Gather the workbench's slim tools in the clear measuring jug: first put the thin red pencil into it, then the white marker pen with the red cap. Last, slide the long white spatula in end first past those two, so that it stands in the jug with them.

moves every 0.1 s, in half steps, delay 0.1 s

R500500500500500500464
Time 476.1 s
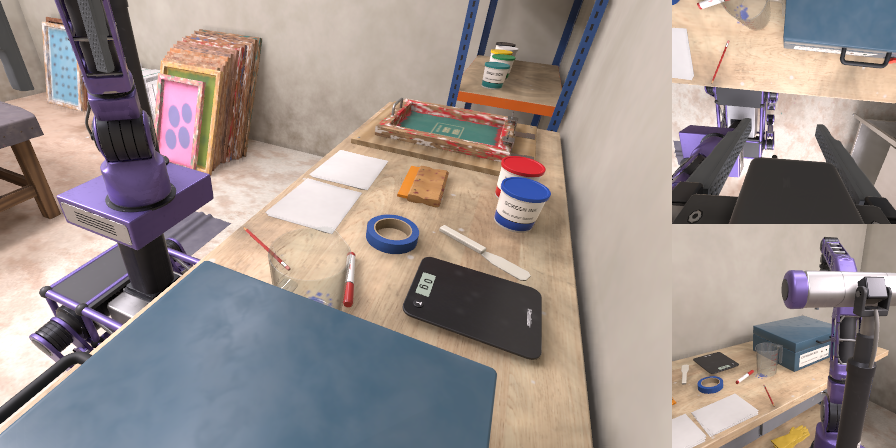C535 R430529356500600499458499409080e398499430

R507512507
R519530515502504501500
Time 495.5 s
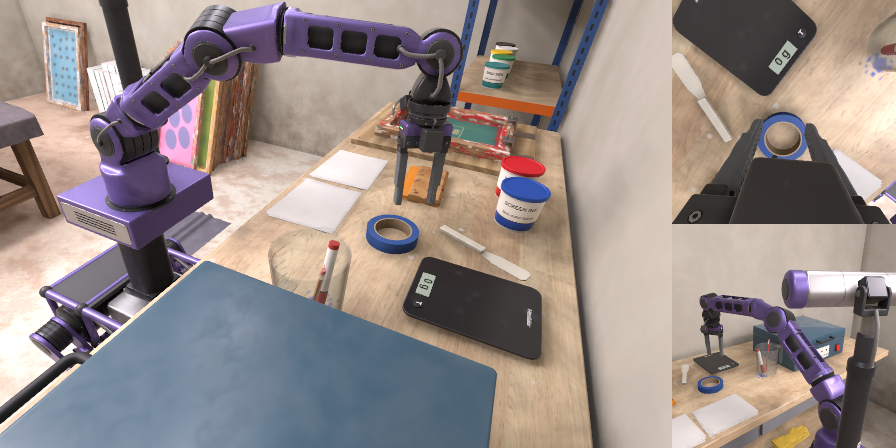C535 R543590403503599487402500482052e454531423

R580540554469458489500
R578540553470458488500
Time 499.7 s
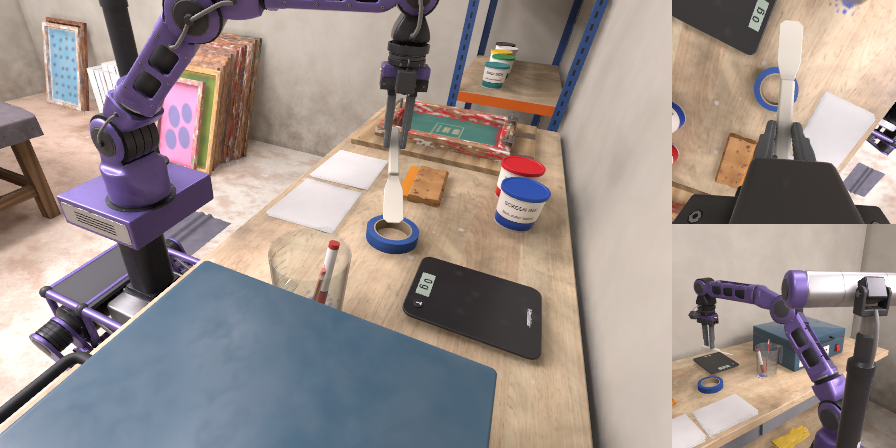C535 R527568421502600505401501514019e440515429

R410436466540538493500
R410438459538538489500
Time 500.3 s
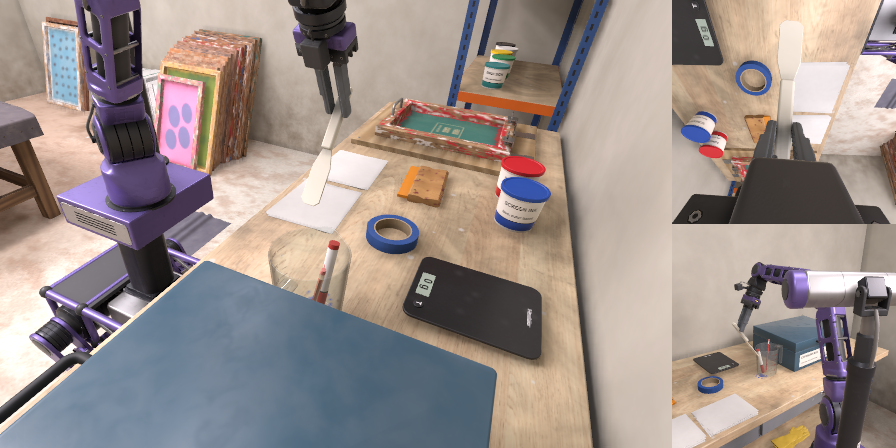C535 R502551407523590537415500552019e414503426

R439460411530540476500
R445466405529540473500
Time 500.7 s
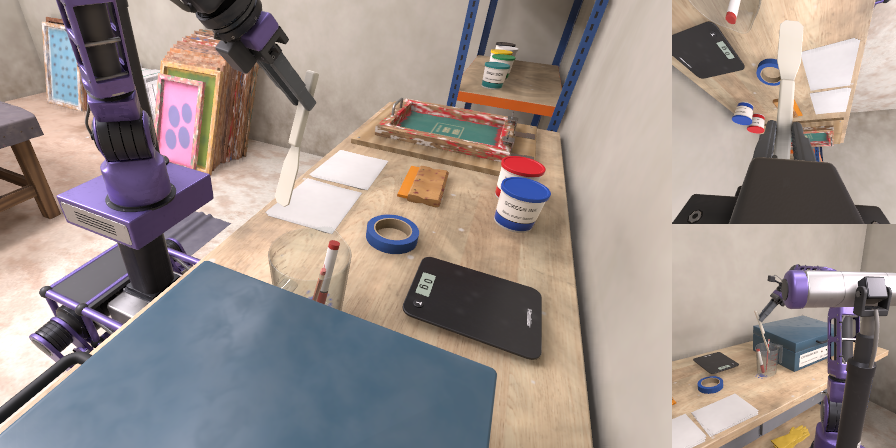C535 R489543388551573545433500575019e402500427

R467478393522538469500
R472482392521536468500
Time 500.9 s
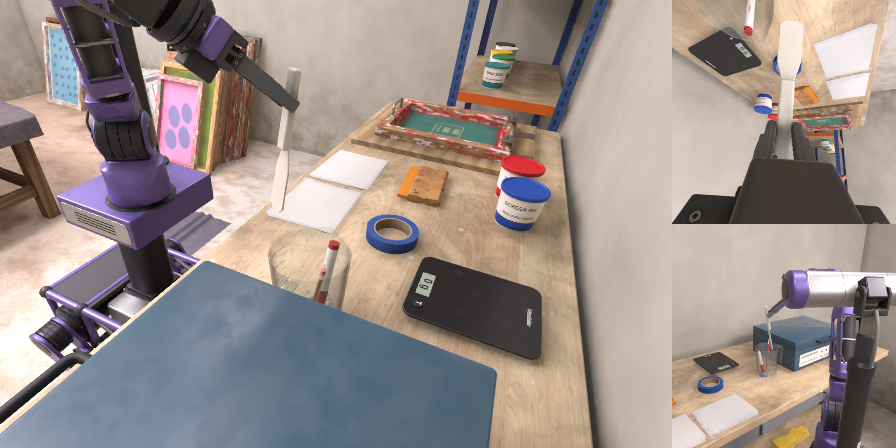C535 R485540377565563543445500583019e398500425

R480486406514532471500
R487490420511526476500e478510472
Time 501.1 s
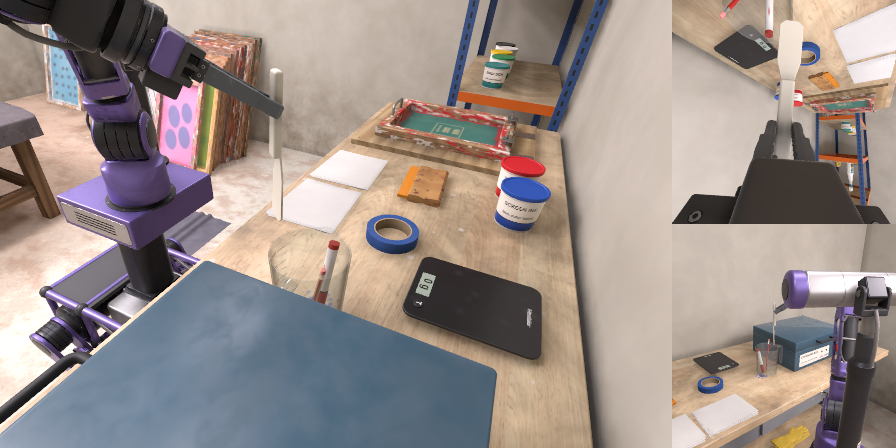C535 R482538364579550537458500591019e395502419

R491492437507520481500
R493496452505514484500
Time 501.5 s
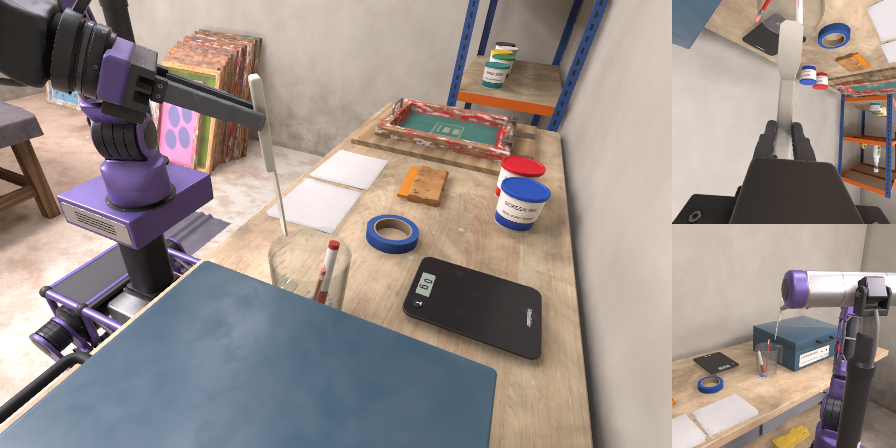C535 R481536353587539530468500595019e393504415

R503498499
hold
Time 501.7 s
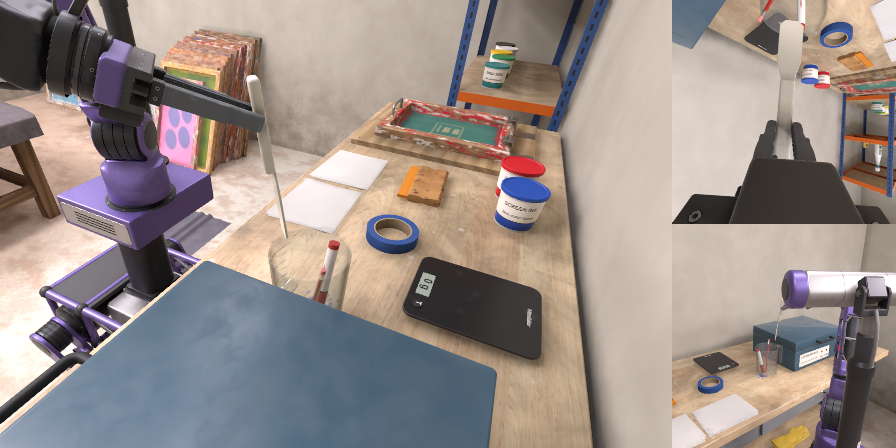C535 R481536353587539530468500595019e393504415

R500500500
R499504502
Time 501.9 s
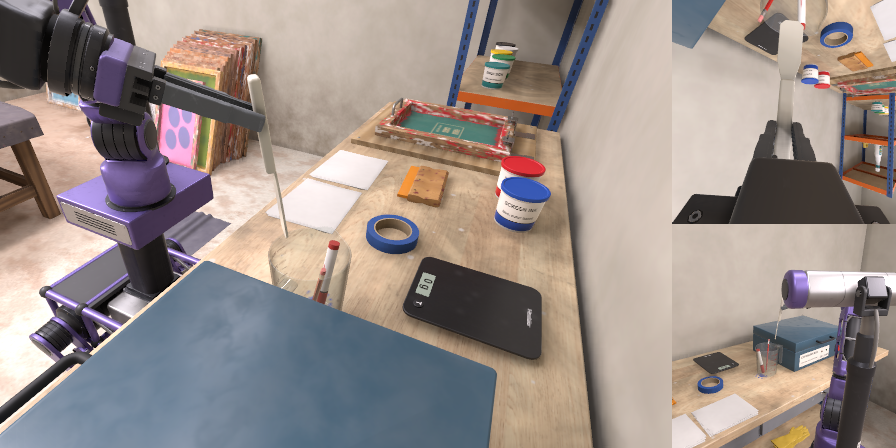C535 R481536353587539530468500595019e393504415

R501520503
R503540502
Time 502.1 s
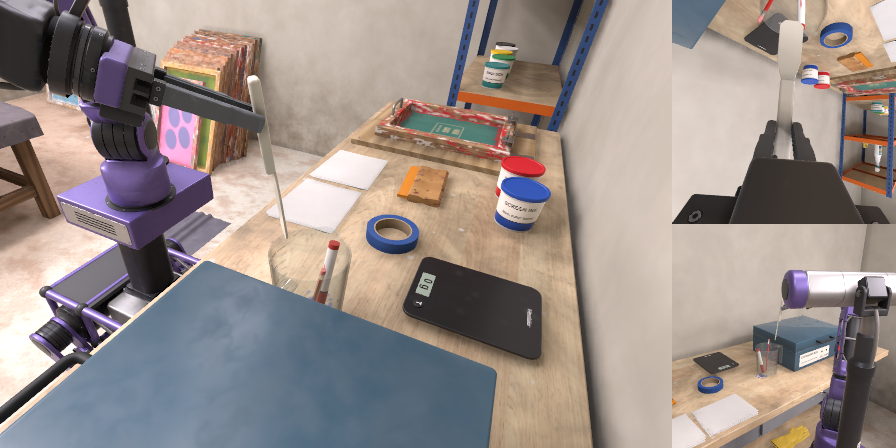C535 R481538353587539530468500595019e393504415

R507562504
R507576504
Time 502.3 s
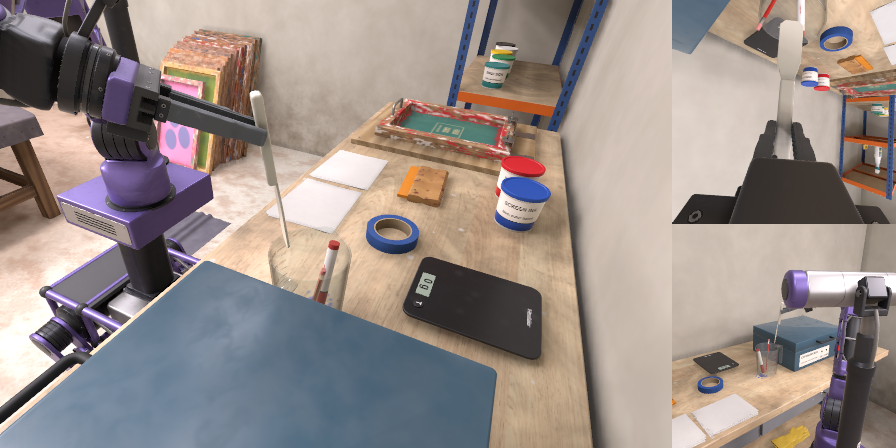C535 R482544354587539530467500595019e393504414

R507580504
R505580503
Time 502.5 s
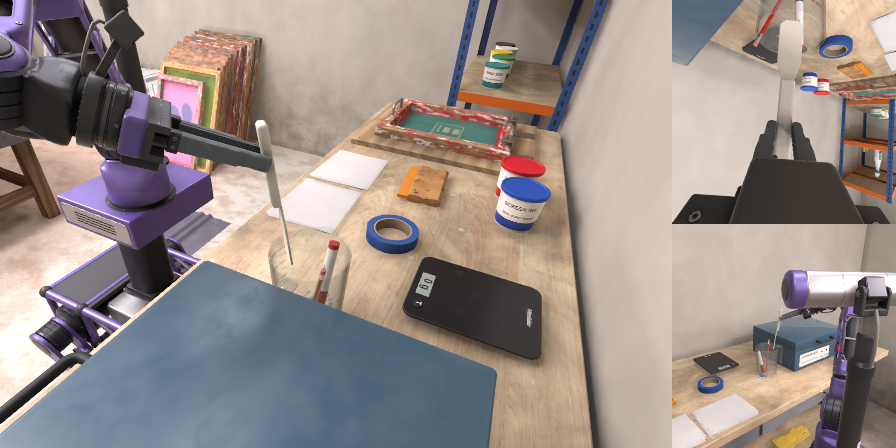C535 R482551354587539530467500595019e393505413

R505580503
R506578502
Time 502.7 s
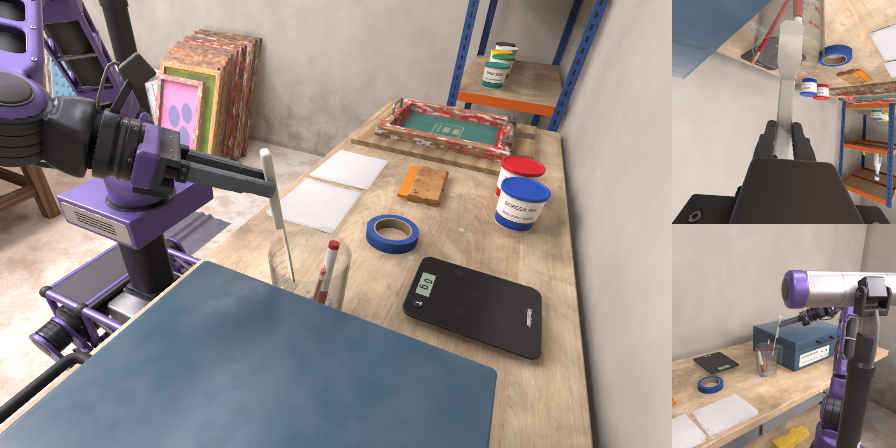C535 R483559354587539530467500595019e394506411

R506572502
R503564502
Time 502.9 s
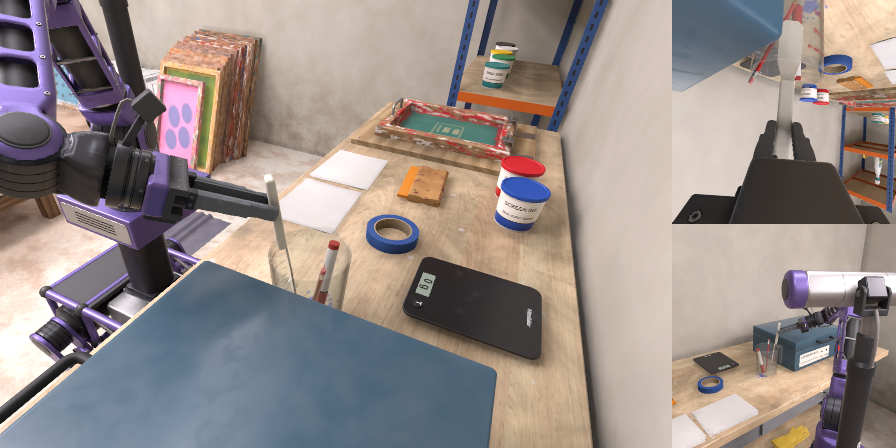C535 R484570355587539530467500595019e394508407

R503552502
R503542502
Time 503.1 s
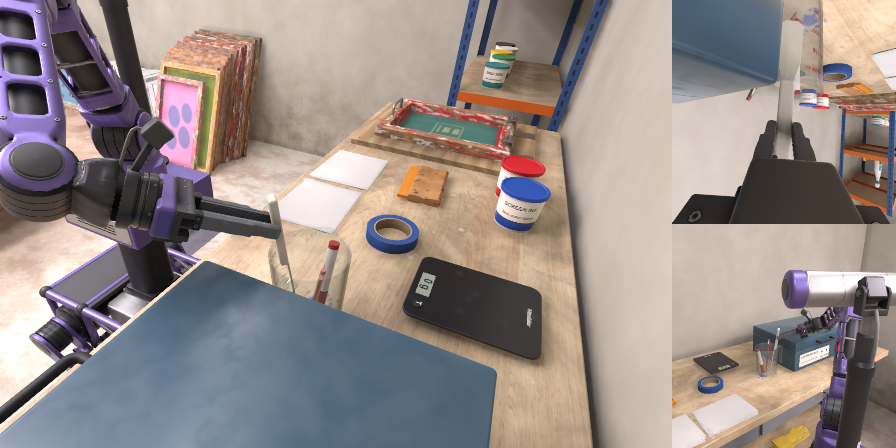C535 R484575355587539530467500595019e395509405

R503534499
R502526501
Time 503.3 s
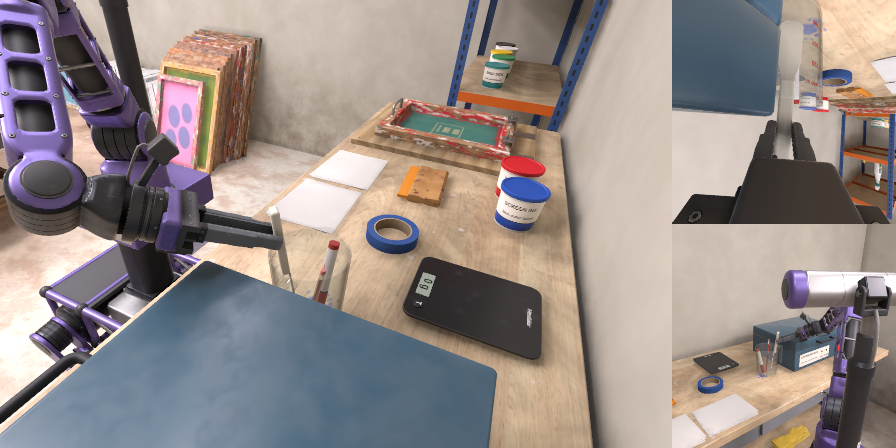C535 R484579355587539530467500595019e395511403

R502512501
hold
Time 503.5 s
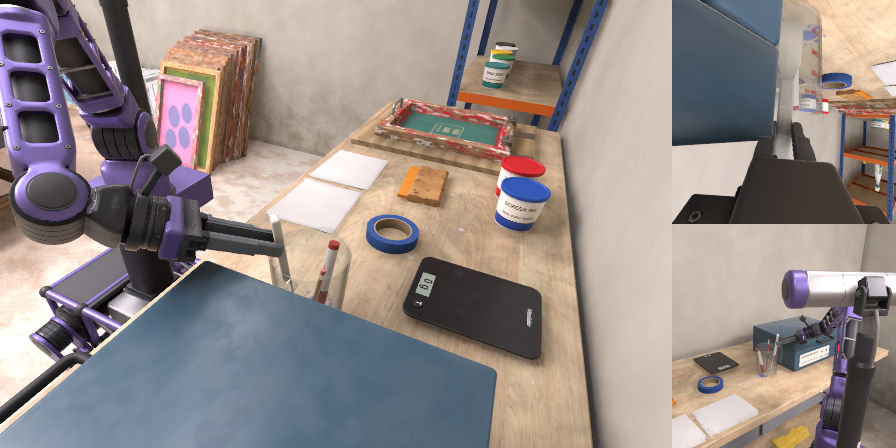C535 R485581355587539530467500595019e395511402

hold
hold
R500500500500502500515
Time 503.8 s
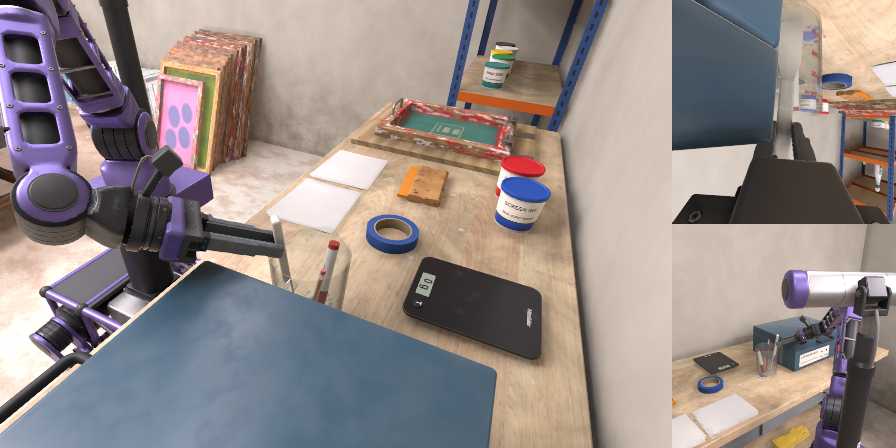C535 R485581355587539530467500595019e395511402

hold
hold
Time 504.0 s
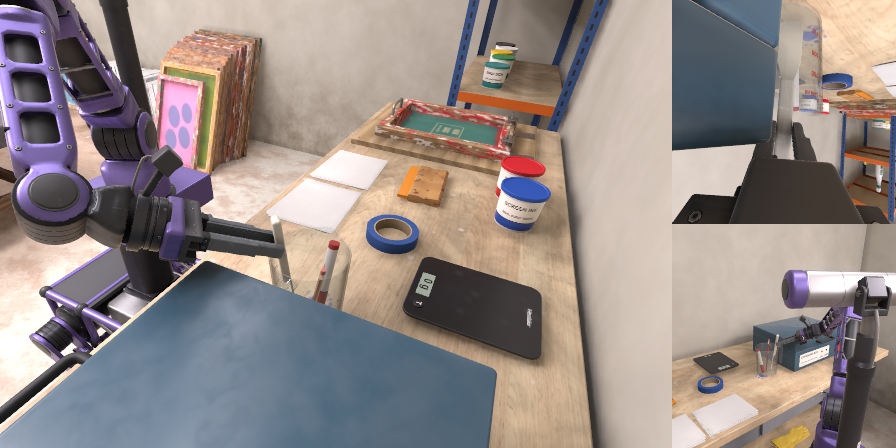C535 R485581355587539529468500595027e395511403

hold
R494490498
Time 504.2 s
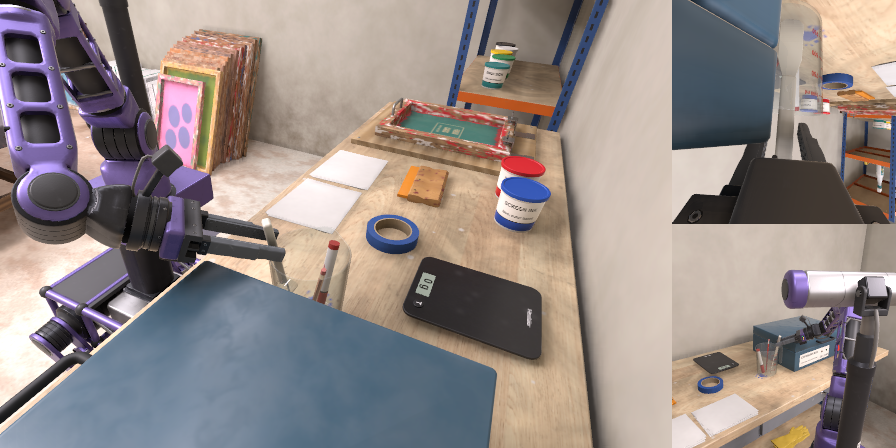C535 R485581355587539529468500595034e395511403

R484474495
R470450491
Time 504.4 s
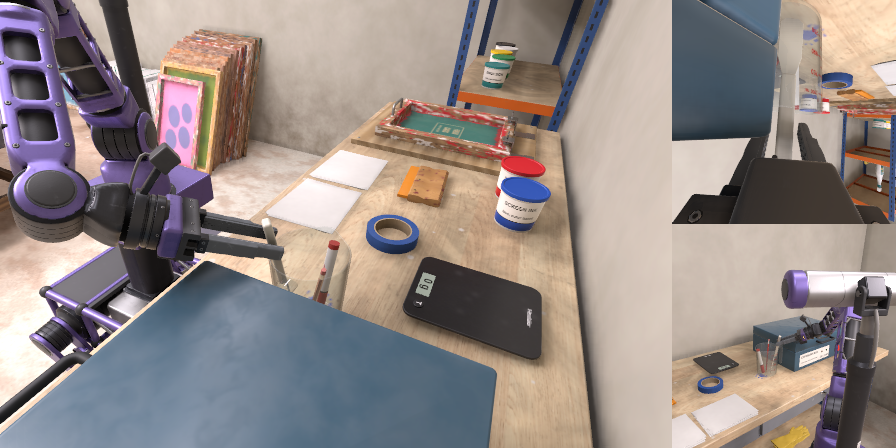C535 R483578354587539529468500595034e394510404

R459428486
R455420485500498500540
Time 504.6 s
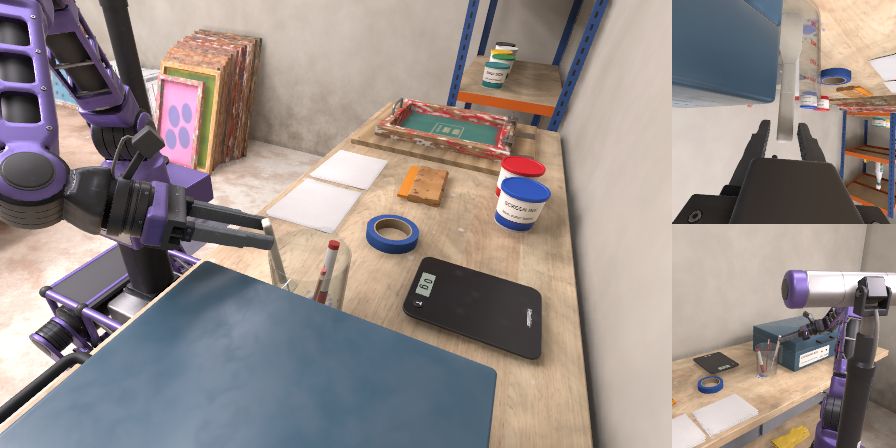C535 R479571353587539529468500595034e393508407

R457424486500498500540
R465436487500500500540
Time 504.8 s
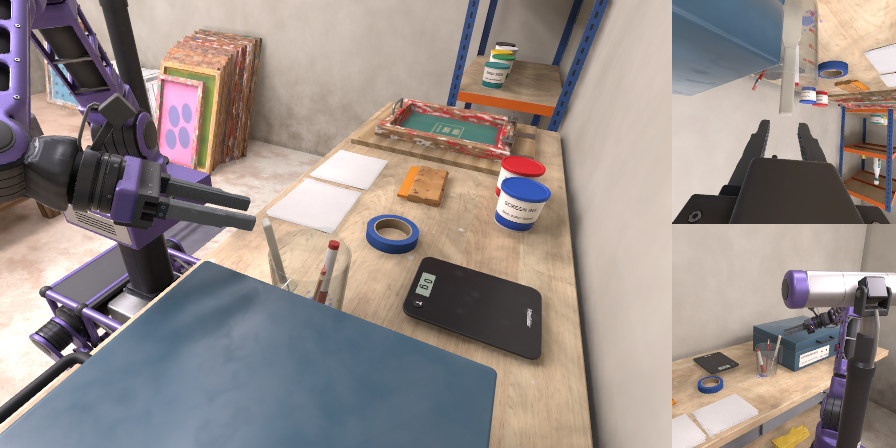C535 R474563351587539530468500595049e392506410

R473454490501500498531
R486474496
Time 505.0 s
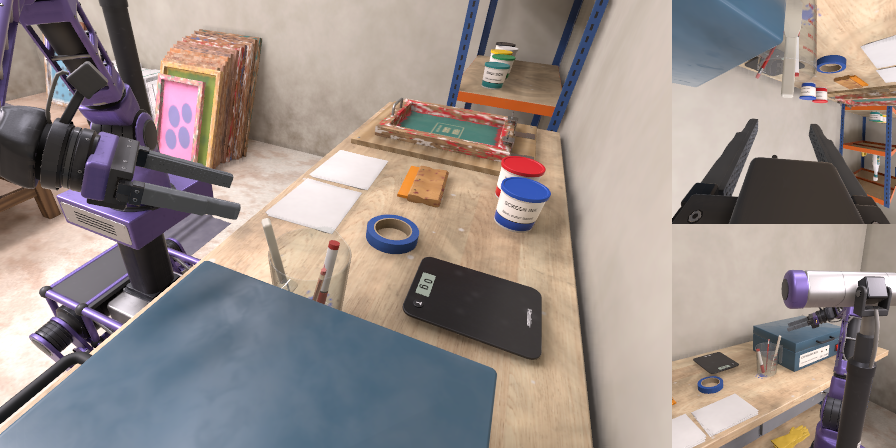C535 R471557350587539529468500595078e391506411

R494490498
R500498500
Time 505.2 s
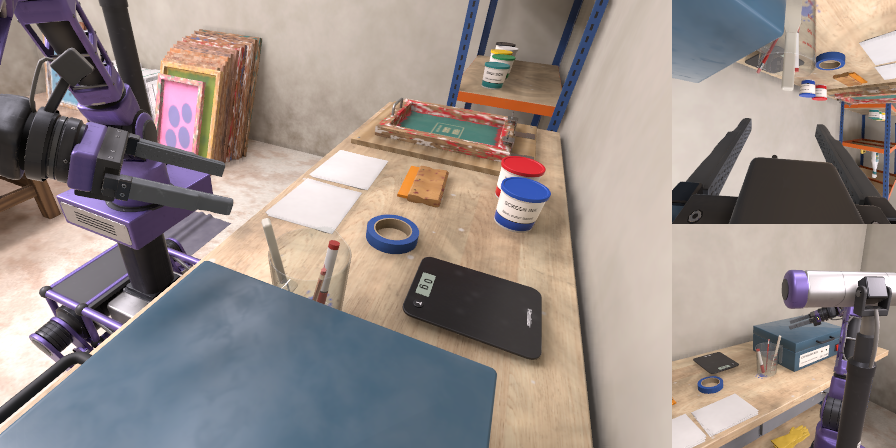C535 R470556350587539530468500595080e390505411

hold
R500500500
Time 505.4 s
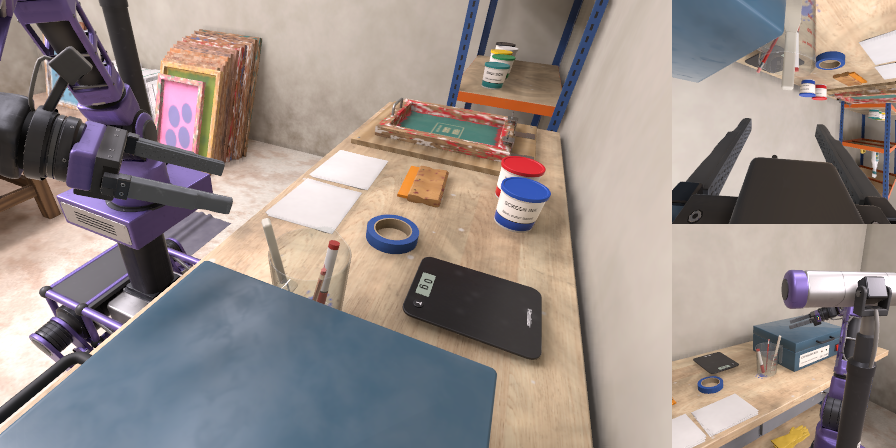C535 R470556350587539530468500595080e390506411

hold
hold
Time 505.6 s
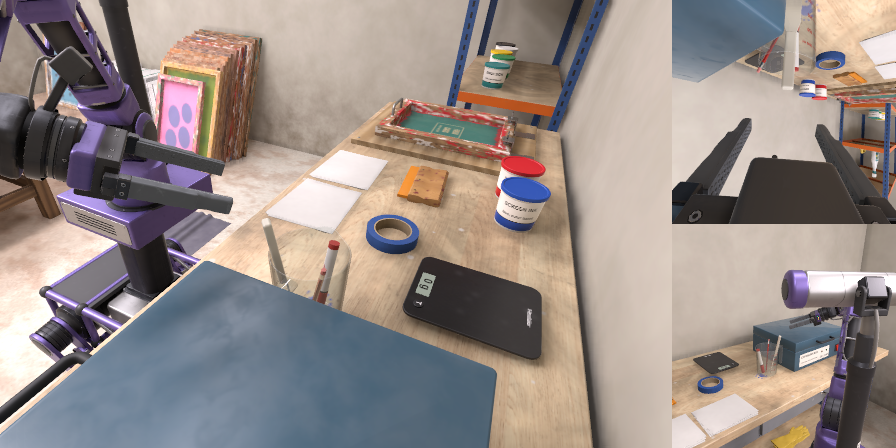C535 R470556350587539530468500595080e390506411

hold
hold
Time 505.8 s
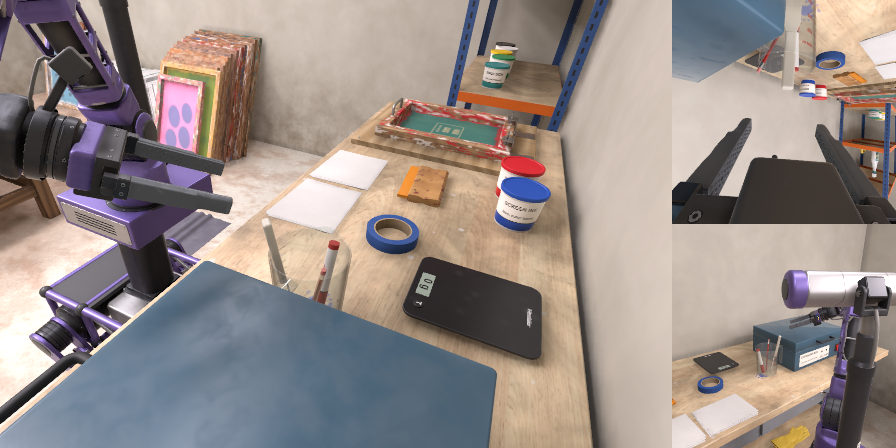C535 R470556350587539530468500595080e390506411

hold
hold
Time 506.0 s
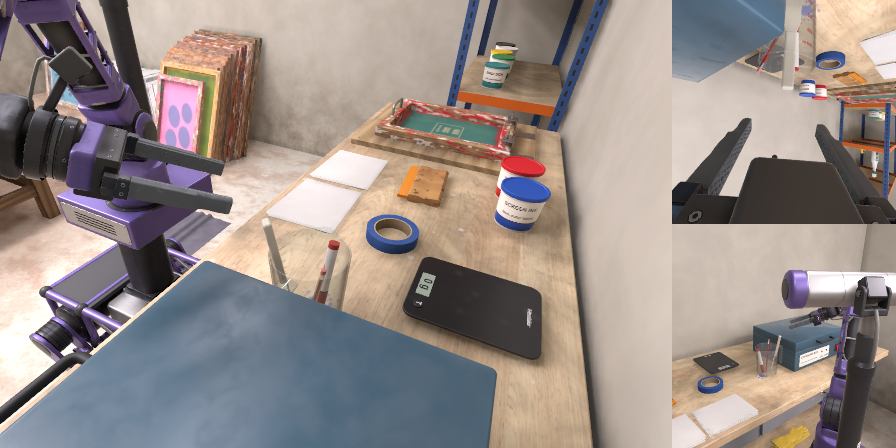C535 R470556350587539530468500595080e390506411

done
